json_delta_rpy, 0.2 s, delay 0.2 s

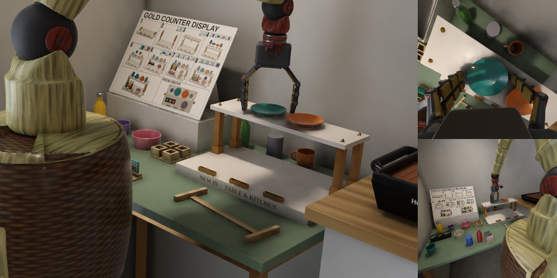R 637 -259 160, 0 0 -100, 33 -94 0, 116. Base. Camera -961 -854 635, 85 41 -32, 45 -89 5

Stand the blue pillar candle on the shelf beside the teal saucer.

{"arm": {"position": {"x": -1.1, "y": 3.8, "z": 17.9}}}
